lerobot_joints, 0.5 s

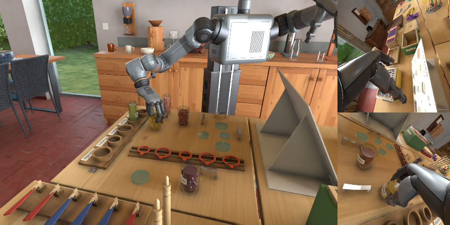R joints -35 39 41 119 79 -78 -42, 314 -527 60, 0 0 -100, 90 43 0, 44, tips 16 14 123, 26 75 124, 6 74 124, -13 40 64. L joints 102 41 -63 79 -108 89 -121, 588 -44 384, 0 0 -100, -100 0 0, 96, tips 17 13 122, 29 -106 123, 6 -107 125, -18 -107 121. Torso joints 661. Base. Camera 1136 -672 458, -88 22 -41, 25 97 0
{"right_j1.pos": -34.7, "right_j2.pos": 38.7, "right_j3.pos": 40.9, "right_j4.pos": 118.8, "right_j5.pos": 79.0, "right_j6.pos": -77.7, "right_j7.pos": -42.4, "right_grip.pos": 46, "right_thumb_x.pos": 16.4, "right_thumb_y.pos": 13.6, "right_thumb_z.pos": 123.4, "right_index_x.pos": 26.1, "right_index_y.pos": 74.7, "right_index_z.pos": 124.4, "right_middle_x.pos": 5.6, "right_middle_y.pos": 74.5, "right_middle_z.pos": 124.3, "right_ring_x.pos": -13.2, "right_ring_y.pos": 40.3, "right_ring_z.pos": 63.5, "left_j1.pos": 101.7, "left_j2.pos": 40.6, "left_j3.pos": -63.2, "left_j4.pos": 79.1, "left_j5.pos": -108.0, "left_j6.pos": 89.2, "left_j7.pos": -121.1, "left_grip.pos": 100, "left_thumb_x.pos": 16.9, "left_thumb_y.pos": 12.6, "left_thumb_z.pos": 122.0, "left_index_x.pos": 29.1, "left_index_y.pos": -106.0, "left_index_z.pos": 123.5, "left_middle_x.pos": 5.6, "left_middle_y.pos": -106.9, "left_middle_z.pos": 124.6, "left_ring_x.pos": -18.0, "left_ring_y.pos": -107.0, "left_ring_z.pos": 121.0, "t1.pos": 661.2, "forward.pos": 0.0, "left.pos": 0.0, "turn_left.pos": 0.0}

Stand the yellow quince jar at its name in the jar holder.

{"right_j1.pos": -34.7, "right_j2.pos": 40.7, "right_j3.pos": 44.6, "right_j4.pos": 120.3, "right_j5.pos": 81.6, "right_j6.pos": -80.7, "right_j7.pos": -40.0, "right_grip.pos": 31, "right_thumb_x.pos": 17.7, "right_thumb_y.pos": 33.6, "right_thumb_z.pos": 120.5, "right_index_x.pos": 25.1, "right_index_y.pos": 63.8, "right_index_z.pos": 122.5, "right_middle_x.pos": 5.6, "right_middle_y.pos": 63.4, "right_middle_z.pos": 121.2, "right_ring_x.pos": -13.2, "right_ring_y.pos": 41.3, "right_ring_z.pos": 57.6, "left_j1.pos": 101.7, "left_j2.pos": 40.7, "left_j3.pos": -63.2, "left_j4.pos": 79.2, "left_j5.pos": -107.9, "left_j6.pos": 89.2, "left_j7.pos": -121.1, "left_grip.pos": 100, "left_thumb_x.pos": 16.8, "left_thumb_y.pos": 12.6, "left_thumb_z.pos": 122.0, "left_index_x.pos": 29.1, "left_index_y.pos": -106.0, "left_index_z.pos": 123.5, "left_middle_x.pos": 5.6, "left_middle_y.pos": -106.9, "left_middle_z.pos": 124.6, "left_ring_x.pos": -18.0, "left_ring_y.pos": -107.0, "left_ring_z.pos": 121.0, "t1.pos": 661.3, "forward.pos": -0.2, "left.pos": 0.0, "turn_left.pos": 0.0}
